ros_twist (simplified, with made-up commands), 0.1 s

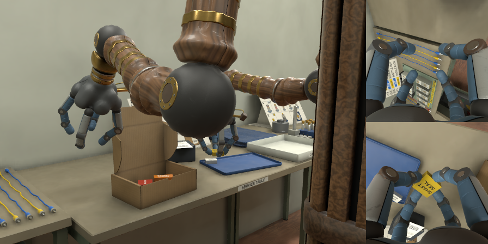R 571 -251 103, 1 -1 -100, 57 82 -1, 37, tips 0 -28 177, 28 0 178, 0 29 178, -29 0 178. L 569 283 241, 50 3 -87, -57 -74 -35, 70, tips 0 45 179, 45 0 179, 0 -44 179, -44 0 178. Base. Camera -329 709 442, 74 -65 -17, -66 -75 0

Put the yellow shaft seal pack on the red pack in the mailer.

right_twist: {linear: {x: -0.094, y: 0.265, z: 0.015}, angular: {x: 0.02, y: -0.02, z: -0.60}}
right_gripper: {position: 0.022}
right_thumb: {thumb_x: 0.000, thumb_y: 0.000, thumb_z: 0.000}
right_index: {index_x: 0.000, index_y: 0.000, index_z: 0.000}
right_middle: {middle_x: 0.000, middle_y: 0.000, middle_z: 0.000}
right_ring: {ring_x: 0.000, ring_y: 0.000, ring_z: 0.000}
left_twist: {linear: {x: 0.000, y: 0.000, z: 0.000}, angular: {x: 0.00, y: 0.00, z: 0.00}}
left_gripper: {position: 0.070}
left_thumb: {thumb_x: 0.000, thumb_y: 0.000, thumb_z: 0.000}
left_index: {index_x: 0.000, index_y: 0.000, index_z: 0.000}
left_middle: {middle_x: 0.000, middle_y: 0.000, middle_z: 0.000}
left_ring: {ring_x: 0.000, ring_y: 0.000, ring_z: 0.000}
cmd_vel: {linear: {x: 0.000, y: 0.000}, angular: {z: 0.00}}
